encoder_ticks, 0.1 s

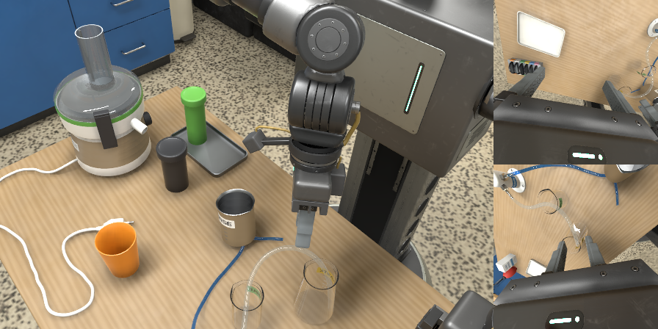R joints 121 -8 -97 107 -67 13 80, 414 91 164, 19 14 -97, -76 -61 -23, 36. L joints 139 39 -128 96 -84 36 137, 510 368 252, 0 0 -100, 0 -100 0, 110. Torso joints 581. Camera 761 315 722, -49 -49 -72, -71 70 1
3427,1961,946,3263,1280,2196,2954,36,3625,2486,597,3135,1096,2452,3602,110,581

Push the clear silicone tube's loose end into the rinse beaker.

3400,1950,927,3255,1288,2167,2948,36,3624,2486,597,3135,1096,2452,3602,110,580
